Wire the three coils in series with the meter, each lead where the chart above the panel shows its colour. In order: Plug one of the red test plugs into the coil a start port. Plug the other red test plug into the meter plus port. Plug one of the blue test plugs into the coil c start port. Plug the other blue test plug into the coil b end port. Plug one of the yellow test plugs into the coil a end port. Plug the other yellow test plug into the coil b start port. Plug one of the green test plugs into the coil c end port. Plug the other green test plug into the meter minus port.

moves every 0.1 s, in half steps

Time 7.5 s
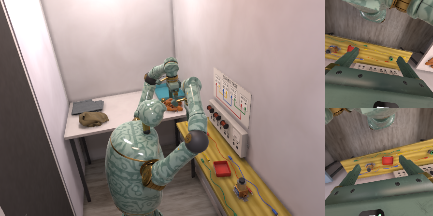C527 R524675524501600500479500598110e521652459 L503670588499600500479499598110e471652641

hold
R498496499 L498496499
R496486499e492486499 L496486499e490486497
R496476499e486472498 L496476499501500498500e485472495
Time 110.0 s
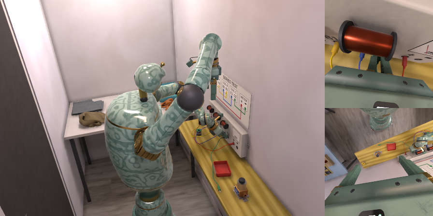C527 R543625510500600500493500600110e515599449 L586749603564575514522500402011e514675648

L500498498500500500512
hold
hold
hold
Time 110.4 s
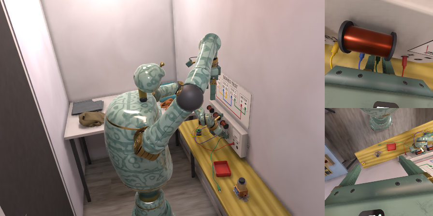C527 R542625510500600500493500600110e515599449 L586749602564575514522500402023e514675648

L496498499500500500511
L488486498
L476472496500504500500
L466464488500512500500
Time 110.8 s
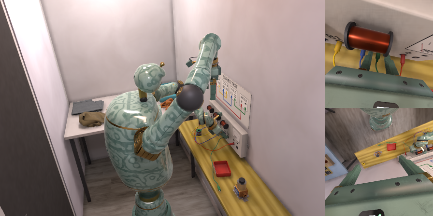C527 R542625510500600500493500600110e515599449 L584746602564575514521500402034e512673649

L460462476500520500500
L461472456500528500500e485484514
L465484435500536500500e500488502
L470498419500538500500e514498490
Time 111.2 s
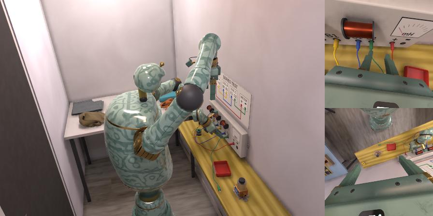C527 R542625510500600500493500600110e515599449 L575740593566575500500500400034e509670652

L476506410500538500500
L481510405498536500500
L481512403498536500500
L481514401500538500500
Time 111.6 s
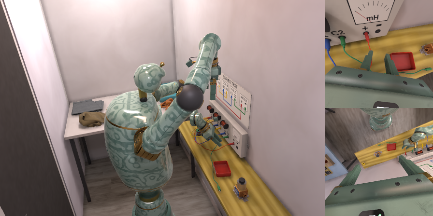C527 R542625510500600500493500600110e515599449 L570742572564575481472500404034e516672646

L481514401500538500500
L481514401498538500500
L479514401498538500500
L479514403500536500500
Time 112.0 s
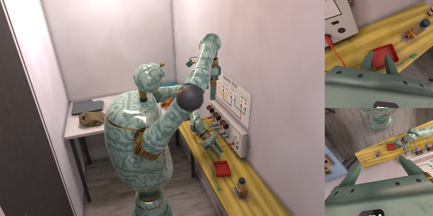C527 R542625510500600500493500600110e515599449 L566746550556575464446500416034e525675636

L479514403500536500500
L479514403498538500500
L479514405498538500500
L478514407500536500500
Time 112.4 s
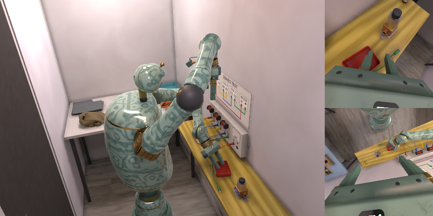C527 R542625510500600500493500600110e515599449 L562749529544575450424500434034e533676622

L478518411500536500500
L480524419498536500500
L483528434498534500500
L489528457500528500500
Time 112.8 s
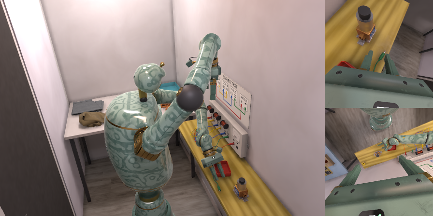C527 R542625510500600500493500600110e515599449 L557755511529574439410500457034e538676606

L496526479500518500500
L497516491500508500500
hold
hold
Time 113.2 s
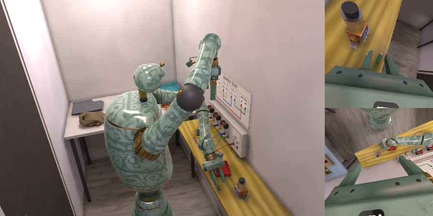C527 R542625510500600500493500600110e515599449 L557758508524574437406500465034e539676602

hold
hold
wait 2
L496514501500502500495
L492528501500504500500
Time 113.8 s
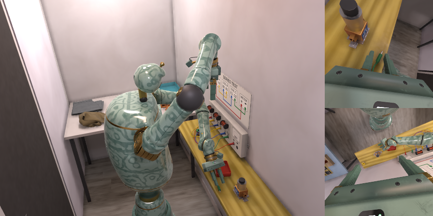C527 R542625510500600500493500600110e515599449 L556761508523574437406500466029e539677602

L492528499
L496520499
L498516500
L498514500
